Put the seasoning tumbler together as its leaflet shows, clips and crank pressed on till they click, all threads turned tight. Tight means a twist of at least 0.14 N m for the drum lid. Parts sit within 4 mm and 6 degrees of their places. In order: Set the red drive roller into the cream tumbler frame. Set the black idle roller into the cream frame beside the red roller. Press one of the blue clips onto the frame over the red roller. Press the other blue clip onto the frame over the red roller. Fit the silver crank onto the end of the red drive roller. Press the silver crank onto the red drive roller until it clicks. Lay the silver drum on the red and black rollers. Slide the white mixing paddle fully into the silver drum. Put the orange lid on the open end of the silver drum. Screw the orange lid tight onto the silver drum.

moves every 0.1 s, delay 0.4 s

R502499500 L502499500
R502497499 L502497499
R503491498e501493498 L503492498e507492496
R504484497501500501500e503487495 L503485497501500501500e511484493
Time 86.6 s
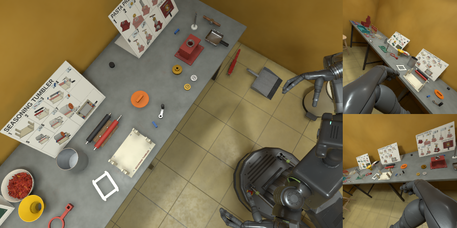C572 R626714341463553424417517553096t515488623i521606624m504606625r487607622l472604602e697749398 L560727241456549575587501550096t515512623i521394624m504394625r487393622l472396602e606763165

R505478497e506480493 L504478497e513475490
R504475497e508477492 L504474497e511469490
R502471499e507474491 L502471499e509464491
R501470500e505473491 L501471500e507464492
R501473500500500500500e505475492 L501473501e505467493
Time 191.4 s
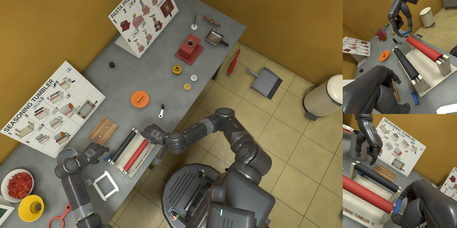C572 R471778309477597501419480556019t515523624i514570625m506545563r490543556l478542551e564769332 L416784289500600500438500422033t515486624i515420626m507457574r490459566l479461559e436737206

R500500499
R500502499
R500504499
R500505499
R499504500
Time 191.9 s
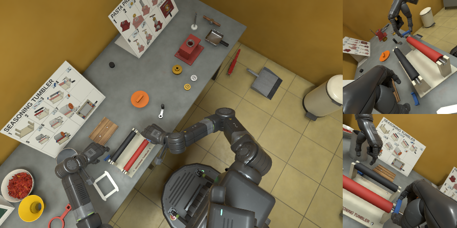C572 R471778310477597501419480556019t515523624i514570625m506545563r490543556l478542551e564769333 L416784289500600500438500422033t515486624i515420626m507457574r490459566l479461559e436737206

R498503501
R497501502498499497500t502527491i505474491
R497501502496500495500e490495505
R497500503494500492500
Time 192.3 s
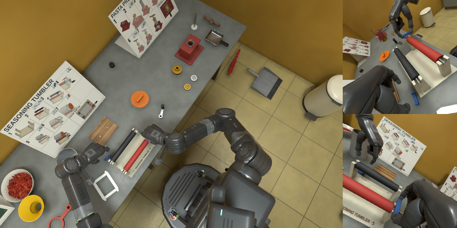C572 R471780309477597501419480556019t515523624i514570625m506545563r490543556l478542551e565769332 L416784289500600500438500422033t515486624i515420626m507457574r490459566l479461559e436737206

R497500503493500491500t502531490i503472490
R497500502494500491500t503532489i503471490
R498501501495500493500t503533489
R499501500
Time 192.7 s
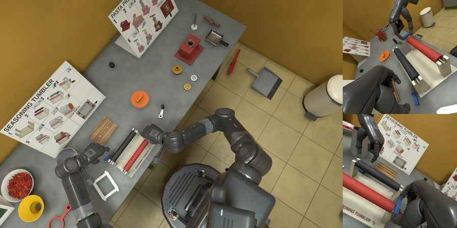C572 R470781310480598499418483555019t515523624i516570625m506545563r490543556l478542551e563769333 L416784289500600500438500422033t515486624i515420626m507457574r490459566l479461559e436737206

R500502500
R500502499500500500500t506533489i499472489
hold
R500501499
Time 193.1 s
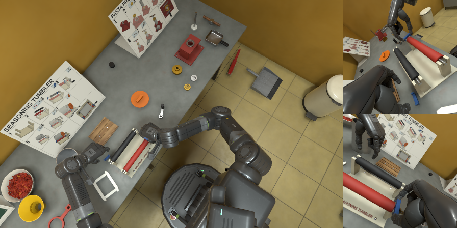C572 R470782310492599491417499556019t513523624i520569626m506545563r490543556l478542551e558767333 L416784289500600500438500422033t515486624i515420626m507457574r490459566l479461559e435737206

Rt507533489
hold
Rt508528491i499476491
Rt507525493i498479493
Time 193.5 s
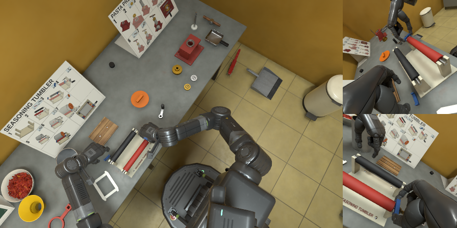C572 R470782310494599490418500557019t513523624i520569626m506545563r490543556l478542551e558767333 L416784289500600500438500422033t515486624i515420626m507457574r490459566l479461559e436737206

Rt507523494i499481494
R501500498t503521495i501484496
R502499498t501520495i502485496
Rt500519495i502486496
